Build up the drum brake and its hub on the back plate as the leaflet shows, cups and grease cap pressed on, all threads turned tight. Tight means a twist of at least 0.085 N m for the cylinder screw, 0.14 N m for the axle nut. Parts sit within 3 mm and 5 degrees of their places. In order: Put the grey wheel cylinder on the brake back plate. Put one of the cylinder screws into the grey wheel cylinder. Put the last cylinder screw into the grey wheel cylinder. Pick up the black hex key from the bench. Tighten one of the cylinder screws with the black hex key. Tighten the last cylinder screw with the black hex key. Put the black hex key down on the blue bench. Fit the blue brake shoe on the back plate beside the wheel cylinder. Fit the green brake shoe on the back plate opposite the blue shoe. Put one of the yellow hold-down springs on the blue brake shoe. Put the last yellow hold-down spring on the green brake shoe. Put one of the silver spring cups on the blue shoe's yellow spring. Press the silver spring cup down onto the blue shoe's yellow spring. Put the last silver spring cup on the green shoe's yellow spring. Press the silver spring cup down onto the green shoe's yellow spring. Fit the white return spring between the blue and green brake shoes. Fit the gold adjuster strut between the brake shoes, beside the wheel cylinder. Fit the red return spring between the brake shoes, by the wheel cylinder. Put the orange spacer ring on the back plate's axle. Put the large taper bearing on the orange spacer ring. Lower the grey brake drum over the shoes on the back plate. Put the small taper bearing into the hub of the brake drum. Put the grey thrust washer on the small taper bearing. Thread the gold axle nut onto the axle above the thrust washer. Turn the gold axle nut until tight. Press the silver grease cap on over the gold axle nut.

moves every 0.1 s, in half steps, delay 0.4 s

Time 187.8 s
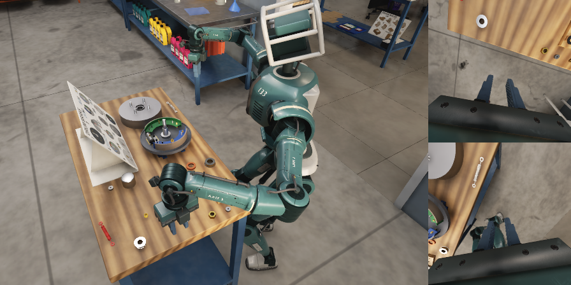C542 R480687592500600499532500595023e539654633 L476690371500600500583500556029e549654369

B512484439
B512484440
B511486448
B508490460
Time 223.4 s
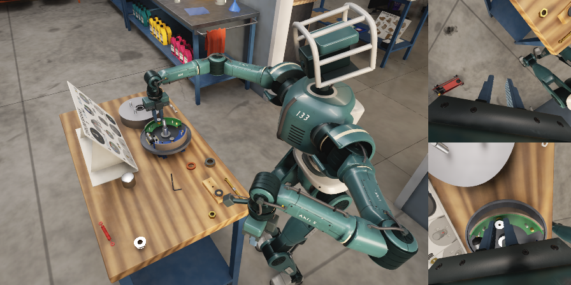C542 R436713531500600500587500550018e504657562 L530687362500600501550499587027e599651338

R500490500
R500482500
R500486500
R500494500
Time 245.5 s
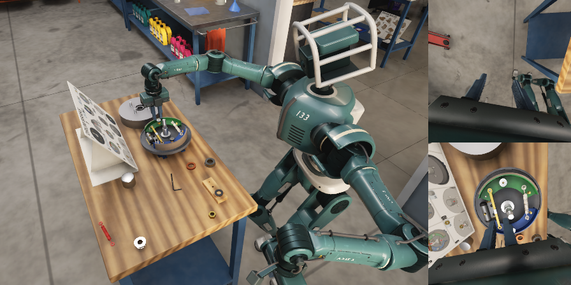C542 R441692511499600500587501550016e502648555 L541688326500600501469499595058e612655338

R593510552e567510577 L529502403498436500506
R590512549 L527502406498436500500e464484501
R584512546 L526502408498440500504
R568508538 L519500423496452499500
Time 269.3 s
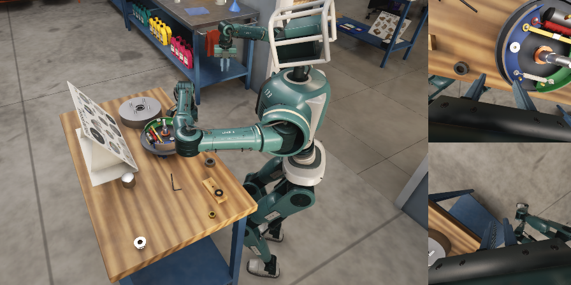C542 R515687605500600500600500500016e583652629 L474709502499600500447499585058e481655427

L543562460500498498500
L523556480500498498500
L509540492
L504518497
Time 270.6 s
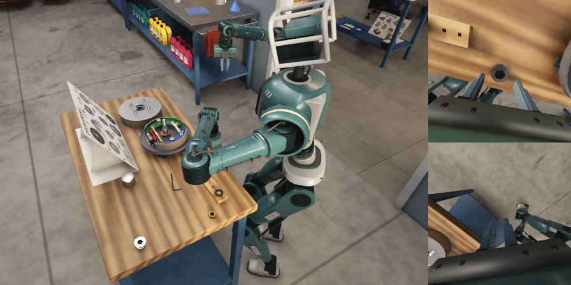C542 R515687605500600500600500500016e583653629 L496724482500600500444500583063e488663407

L500532502
L502528500
L500516500
hold
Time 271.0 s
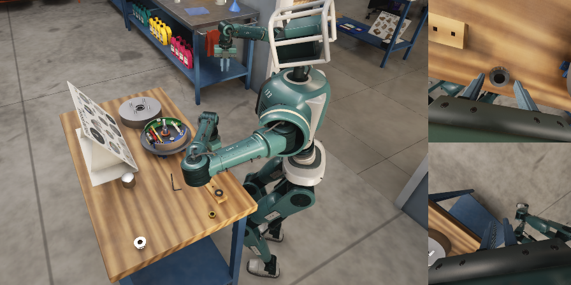C542 R515687605500600500600500500016e583653629 L496730482500600500444500583063e488666407

hold
L500500500500500500460
L500500498500500500460
L500500498500500500460
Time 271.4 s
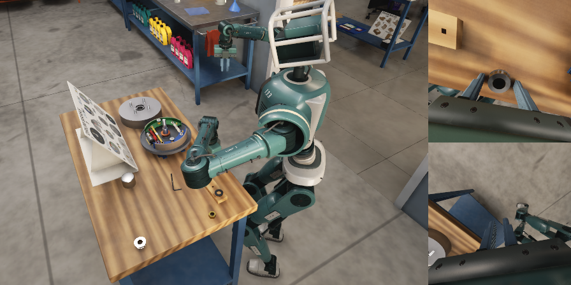C542 R515687605500600500600500500016e583653629 L496735482500600500444500583063e488669408

L500500500500500500460
L500500500500500500490
L500500500500500500490
L500500500500500500490
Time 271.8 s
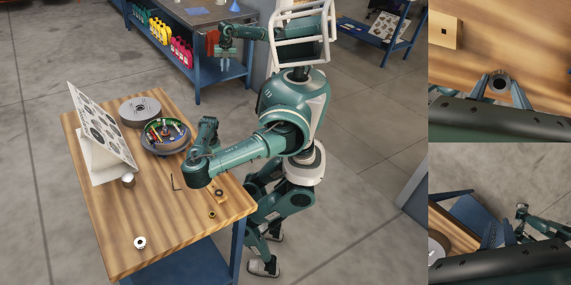C542 R515687605500600500600500500016e583653629 L496735482500600500444500583048e488669408

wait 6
L498500500
hold
hold
hold
L496476503
L489450508500502500500
L471430520e490460514
L453424531498502500500e485458527
L438428540498502500500e482462536
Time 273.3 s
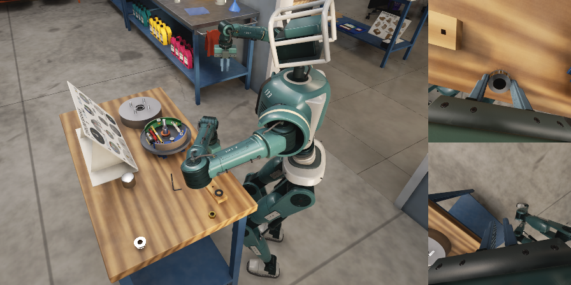C542 R515687605500600500600500500016e583653629 L496735482500600500444500583047e488669408

L431436545500504500500e481468542
Re502496500 L425440546e484470546
L423442547500502502500e485474552
L423446549500502502500e487474553
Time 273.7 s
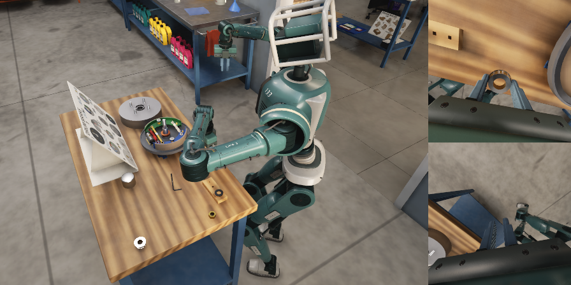C542 R515687605500600500600500500016e583652629 L490722486500600500445500583047e486662411

L422446551500504502500
L422450549
L420450549500502502500
L422460549500504502500
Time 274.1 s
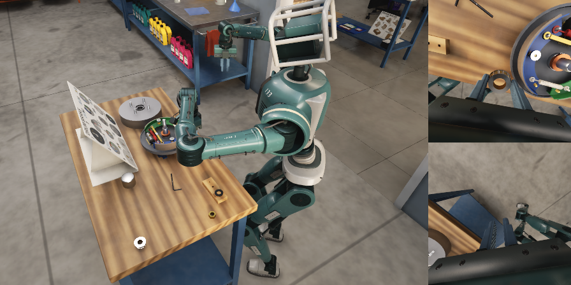C542 R515687605500600500600500500016e583651629 L474709495500600499446501584047e482656421

L425472548
L444498537500502502500
L465520521
L483520507
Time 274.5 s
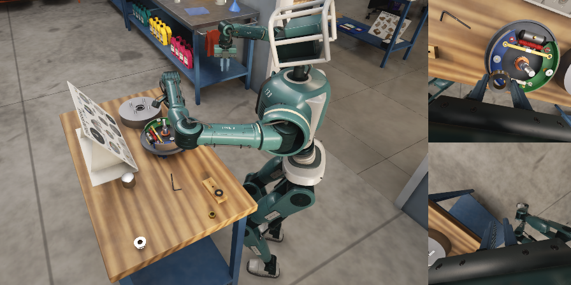C542 R515687605500600500600500500016e583652629 L457697506500600499448501585047e480651435

hold
hold
hold
hold
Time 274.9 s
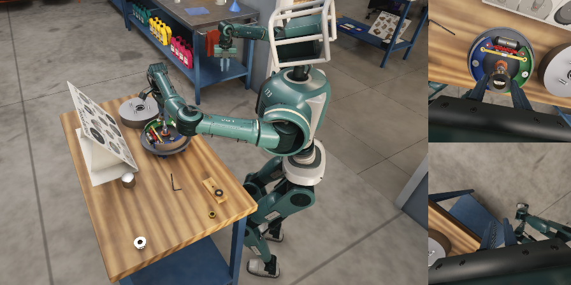C542 R515687605500600500600500500016e583652629 L445696514500600499450501586047e480650448

L502502500
L502504500
L500508500
L500512500
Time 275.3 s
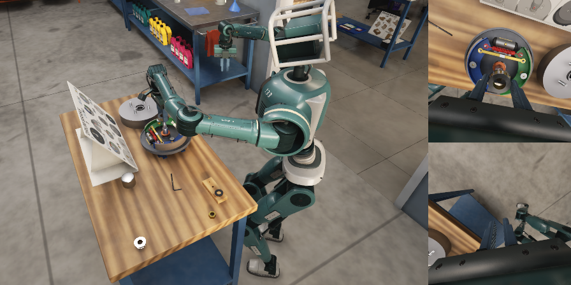C542 R515687605500600500600500500016e583652629 L445697514499600500450500586047e480651448

L500516500
L500520500e501502494
L500530500
L500540500
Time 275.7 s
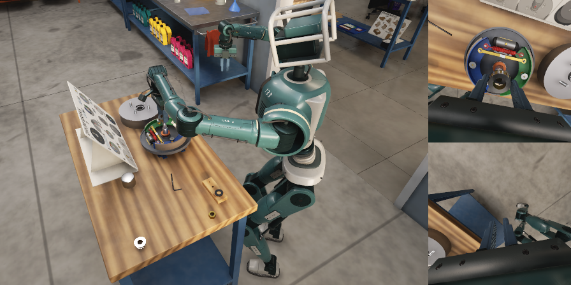C542 R515687605500600500600500500016e583652629 L445698514499600499450500586047e480651448

L500546500
L500548500
L502546500
L502544500
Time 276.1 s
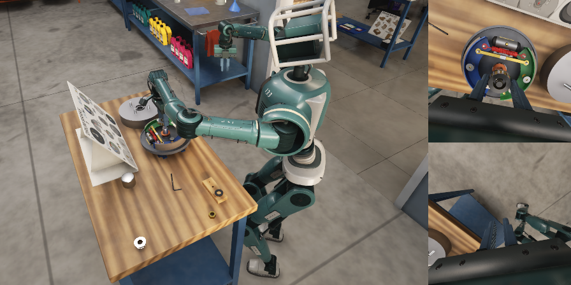C542 R515687605500600500600500500016e583652629 L445704514499600499450500586047e480653448

L500532500
L500516500
hold
L500502500
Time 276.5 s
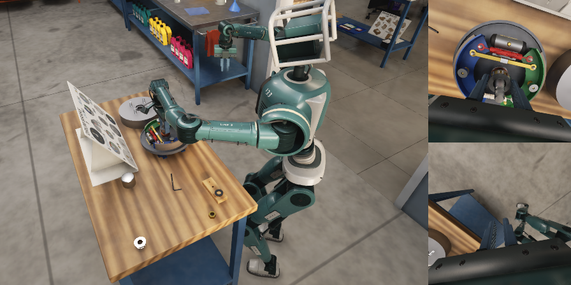C542 R515687605500600500600500500016e583652629 L445714514499600499450500586047e480658447

hold
hold
L500504500500500500510
L500504500500500500507
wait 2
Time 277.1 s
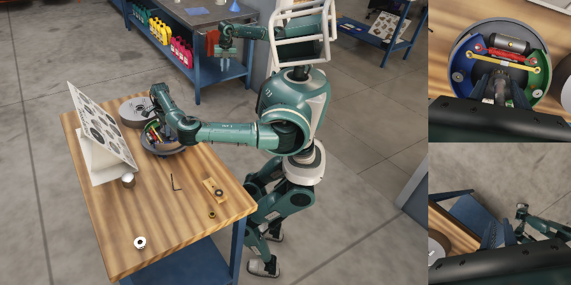C542 R515687605500600500600500500016e583652629 L445717514499600499450500586047e480660447

L500484500
L500458500
L499430496e500460498
L500408490e501448494
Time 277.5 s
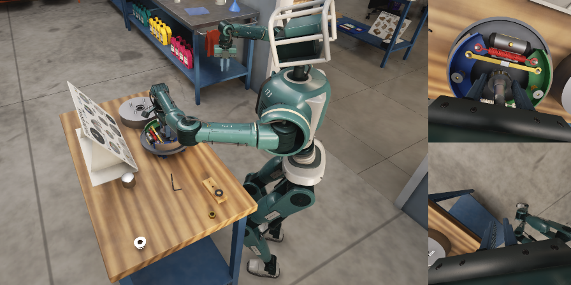C542 R515687605500600500600500500016e583652629 L445718514500600499450500586054e480661447

L503402473
L505406450
L509432425
L511464406
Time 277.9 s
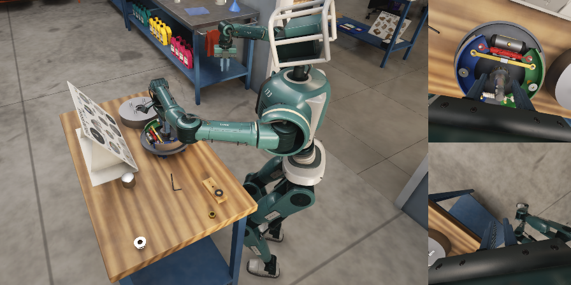C542 R515687605500600500600500500016e583652629 L445710514499600500450500586054e480656447

L517486395e514494398
L523494392
L527496391
L531498393
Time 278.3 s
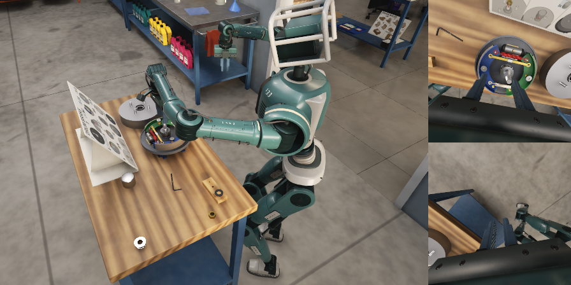C542 R515687605500600500600500500016e583652629 L446691504499600500450500586054e480648438

L533498394
L535498394
L537498394
L538498395
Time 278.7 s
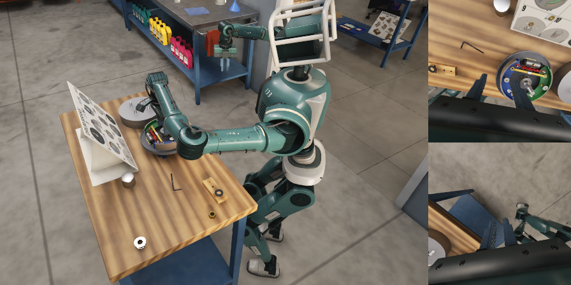C542 R515687605500600500600500500016e583651629 L451688481499600500450499586054e485648415

L536500396e569504422
L535500400
L533498413
L524498433
